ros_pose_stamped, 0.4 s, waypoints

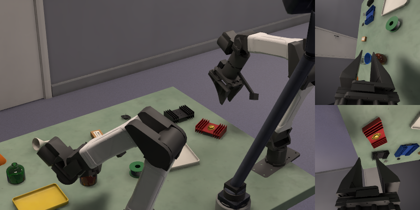R 304 -324 122, 41 5 -91, 2 100 7, 40. L 328 221 134, 59 -71 -38, -44 12 -89, 28. Camera -668 960 1005, 62 -61 -50, -69 -72 2
right_pose: {position: {x: 0.3039, y: -0.3241, z: 0.1218}, orientation: {x: 0.019, y: 0.978, z: 0.031, w: 0.208}}
right_gripper: {position: 0.0400}
left_pose: {position: {x: 0.3284, y: 0.2206, z: 0.1335}, orientation: {x: -0.382, y: 0.739, z: -0.542, w: 0.116}}
left_gripper: {position: 0.0278}

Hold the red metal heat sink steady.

right_pose: {position: {x: 0.3108, y: -0.3337, z: 0.1247}, orientation: {x: 0.164, y: 0.977, z: 0.097, w: 0.100}}
left_pose: {position: {x: 0.3439, y: 0.1379, z: 0.1337}, orientation: {x: -0.176, y: 0.844, z: -0.494, w: 0.110}}
